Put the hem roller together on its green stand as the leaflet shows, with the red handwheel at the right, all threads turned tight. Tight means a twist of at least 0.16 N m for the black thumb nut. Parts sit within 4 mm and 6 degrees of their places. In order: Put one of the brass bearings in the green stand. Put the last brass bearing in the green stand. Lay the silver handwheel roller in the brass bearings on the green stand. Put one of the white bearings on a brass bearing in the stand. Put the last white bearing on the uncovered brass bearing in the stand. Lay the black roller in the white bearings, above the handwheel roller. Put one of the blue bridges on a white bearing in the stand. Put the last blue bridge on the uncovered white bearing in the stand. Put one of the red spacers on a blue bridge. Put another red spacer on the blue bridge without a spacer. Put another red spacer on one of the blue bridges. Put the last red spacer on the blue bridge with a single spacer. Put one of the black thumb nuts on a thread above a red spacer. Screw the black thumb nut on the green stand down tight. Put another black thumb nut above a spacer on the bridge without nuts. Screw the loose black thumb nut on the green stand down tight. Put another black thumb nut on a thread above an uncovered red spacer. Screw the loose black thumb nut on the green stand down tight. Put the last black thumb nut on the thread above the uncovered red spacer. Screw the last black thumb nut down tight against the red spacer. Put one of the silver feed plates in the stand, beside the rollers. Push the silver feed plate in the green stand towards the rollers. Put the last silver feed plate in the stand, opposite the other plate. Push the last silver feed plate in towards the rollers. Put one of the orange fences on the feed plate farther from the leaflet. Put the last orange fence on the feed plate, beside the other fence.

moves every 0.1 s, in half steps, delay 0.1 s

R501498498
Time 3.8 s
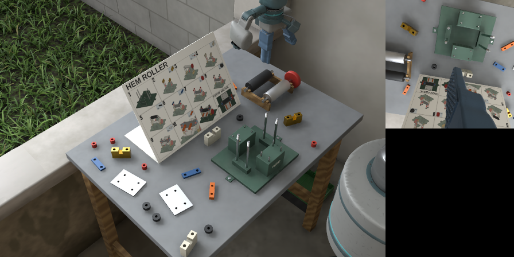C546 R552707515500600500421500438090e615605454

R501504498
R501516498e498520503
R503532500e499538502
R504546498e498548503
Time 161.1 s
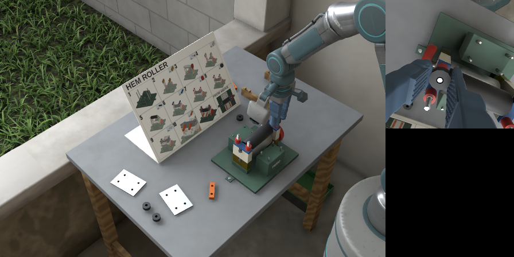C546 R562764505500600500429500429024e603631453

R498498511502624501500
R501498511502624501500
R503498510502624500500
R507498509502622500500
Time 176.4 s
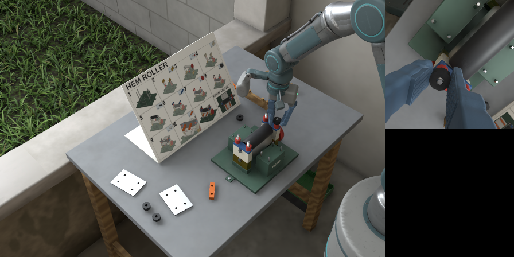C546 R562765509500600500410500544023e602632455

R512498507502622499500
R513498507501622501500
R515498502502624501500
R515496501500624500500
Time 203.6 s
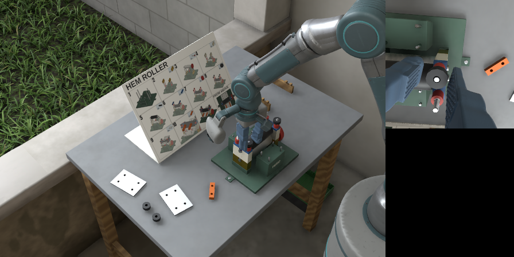C546 R536764481500600501421501439035e591632443

R512498498499426498500
R507498505500480500500
R501498508500546500500
R496496506500596500500
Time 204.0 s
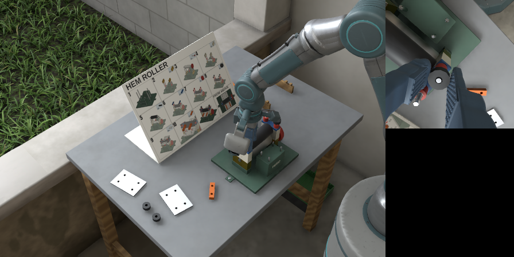C546 R538765480500600501464501407025e592631442

R496496509500620500500
R496496511501624502500
R499496512502624501500
R501496512502624501500
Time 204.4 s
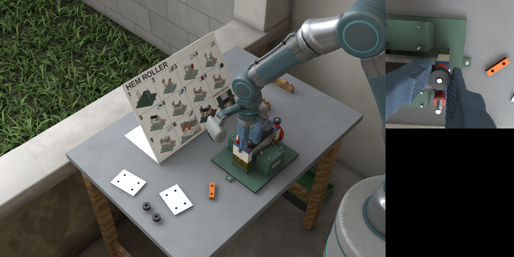C546 R537765482500600500409500458025e591632444

R506496511502624500500
R508496512502624500500
R511496510502624500500
R513496507502624499500
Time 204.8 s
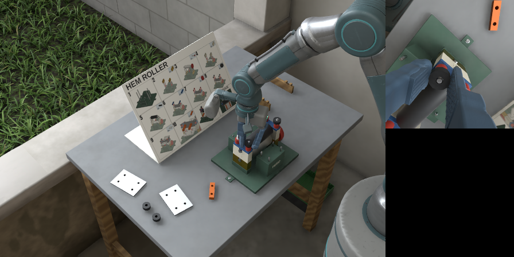C546 R537765485500600500411500545025e591633445

R515496506502624499500
R515496504501622498500
R515496500501622498500
R515496499500614498510
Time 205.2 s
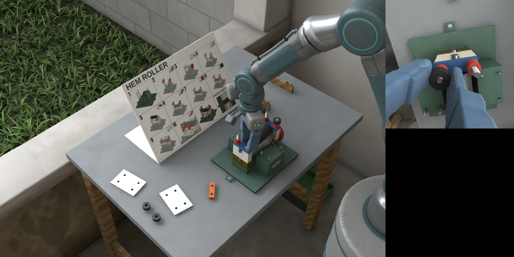C546 R539765486500600500480500598025e592632445

R512496500500574500500
R507496503500520500500
R498498505499454498500
R489498506501404497500
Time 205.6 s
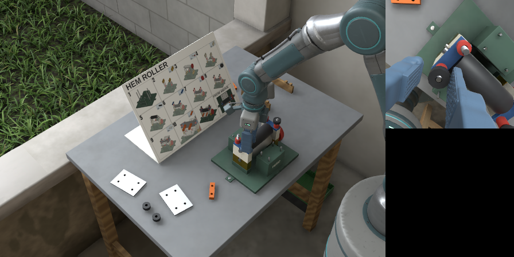C546 R541764486499600500532500595035e593632445

R486500501500380500500
R486498494500376500500
R486496491500376500500
R488496488500378500500
